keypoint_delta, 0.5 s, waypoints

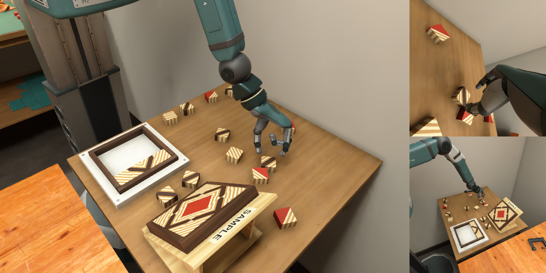R 174 513 519, -5 94 -33, 99 0 -15, 28, tips 15 17 125, 15 76 125, 7 44 74. Base. Camera 575, 0 67 75, 100 0 0

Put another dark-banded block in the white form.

R500526500505501500496500501t500503500i500497500m500500499 B500500500
